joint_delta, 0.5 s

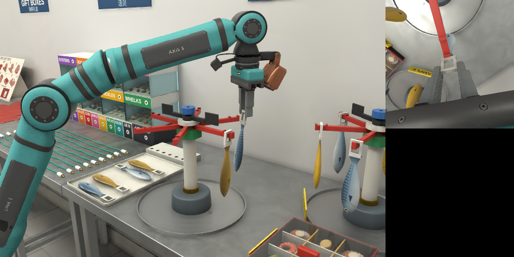R joints 20 21 55 0 104 -11, 796 -271 265, 0 0 -100, 16 99 0, 24. Base. Camera 239 -1063 528, 42 85 -31, 89 -45 -3

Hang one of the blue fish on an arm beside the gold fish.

R503475540501484495498 B500500500
